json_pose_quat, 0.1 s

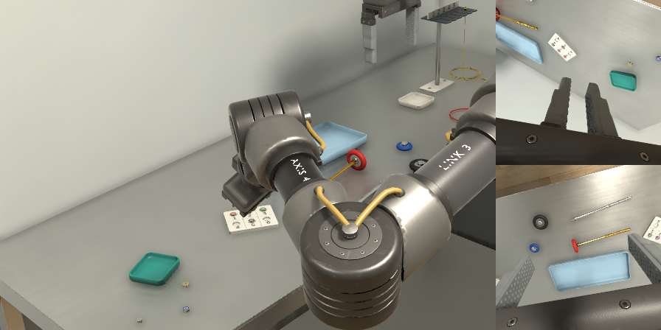R 527 -12 313, 0 0 -100, 0 100 0, 110. L 443 421 215, 56 -40 -72, 13 91 -40, 19. Camera -376 1156 829, 67 -59 -45, -69 -72 -7
{"right": {"position": [0.527, -0.012, 0.313], "rotation": [0.000, -0.001, 1.000, -0.001], "gripper": 0.110}, "left": {"position": [0.443, 0.421, 0.215], "rotation": [0.304, 0.001, 0.927, -0.217], "gripper": 0.019}}

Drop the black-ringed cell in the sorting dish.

{"right": {"position": [0.527, -0.014, 0.313]}, "left": {"position": [0.453, 0.411, 0.195], "rotation": [0.297, -0.001, 0.932, -0.207]}}
